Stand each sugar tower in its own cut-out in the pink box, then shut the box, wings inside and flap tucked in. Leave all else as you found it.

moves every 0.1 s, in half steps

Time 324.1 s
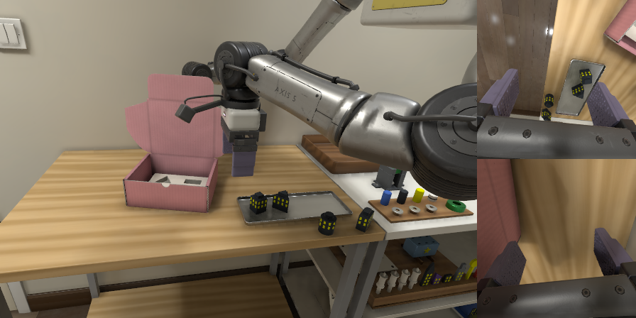C524 R471577472500600500479500598094e541527514 L503558377500600500479500598094e562523322

L500500500500500500465
R513514501 L516504501500506500500
R533536503501500501500 L538508503499516501500
R555560506503500503500 L565516504499526501500
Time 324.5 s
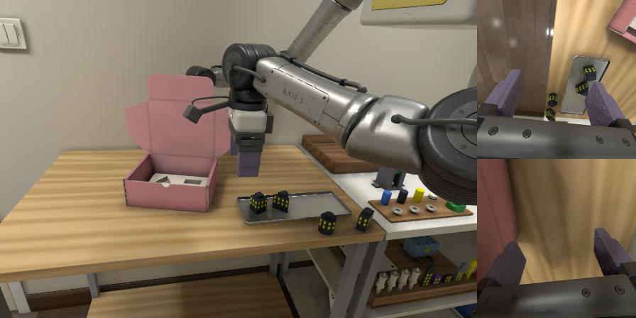C524 R475582473499600501479499598094e544528514 L508559378499600499486500599083e564524320

R570576508502500504500 L581518508499532501500
R577578506502500507500 L589520507497536500500
R582574503503500508500 L591518509497538500500
R589550491506500511500 L591520509497538500500
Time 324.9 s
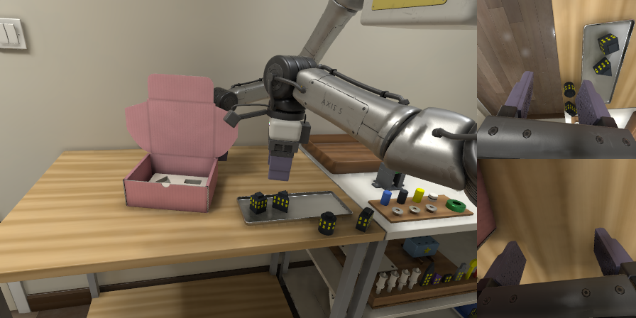C524 R491597474494600503479496598094e557532517 L526563379498600498512502599059e573525315

R594516471507500515500 L591520509499536501500
R595484458509500517500 L591520509496536502500
R594466454507500515500 L591520509496538502500
R594458456506500511500 L588518509497538500500e531496479
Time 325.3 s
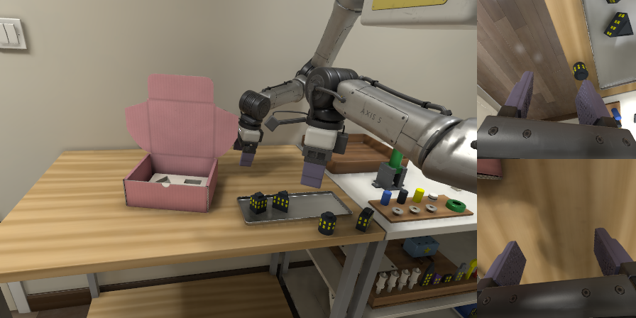C524 R511593465483598508480488597094e572535520 L545567381496600496538505592059e582526310

R594456459505500510500 L589518507497536500500
R594454459504500507500 L589518507497536500500
R594454459503500506500 L591520509496538499500
R595454461502500504500 L591520509494538500500
